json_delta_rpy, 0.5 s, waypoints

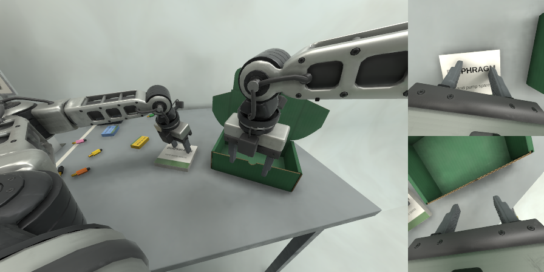R 371 109 106, 17 1 -99, 5 -100 0, 70. L 386 362 32, 31 3 -95, 10 -100 0, 54. Base. Head 36 33. Camera 111 52 347, 67 50 -55, 59 -80 0

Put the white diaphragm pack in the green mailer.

{"right": {"position": {"x": 0.6, "y": 0.6, "z": -0.4}}, "left": {"position": {"x": -54.3, "y": -47.1, "z": -9.2}, "rotation": {"roll": -0.5, "pitch": 6.0, "yaw": -6.7}, "grip": 0.50}, "base": {"forward": -0.1, "left": 0.0, "turn_left": 0.0}}
